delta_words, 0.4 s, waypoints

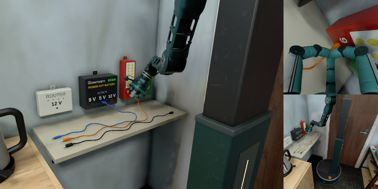R -38 345 1112, -40 79 46, 40 -30 87, 0, tips 0 -9 137, 4 3 134, -9 5 137. Base. Camera 433, 1 29 96, 100 -5 0

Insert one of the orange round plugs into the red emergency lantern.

R left 2 up 1 away 5 tipaway 1 open 12t500519485i481489480m523487476 B500500500
